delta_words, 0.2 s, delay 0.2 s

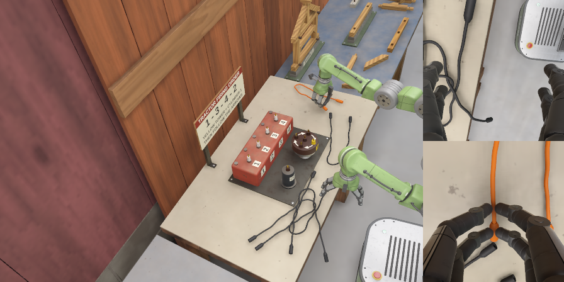R 324 1389 1474, -6 100 6, 78 1 63, 2, tips 18 -8 148, 18 10 148, -18 10 145, -18 -8 145. L 299 1359 901, -5 99 10, 94 8 -34, 126, tips 18 74 147, 18 -74 147, -18 -74 147, -18 74 147. Base. Camera 1423, -12 73 68, 99 16 0

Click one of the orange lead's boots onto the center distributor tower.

R left 35 up 49 away 5 tipaway 8 ccw 6 tipleft 13 close 2t500514494i500482492m500490496r500509496 L near 1 B500500500
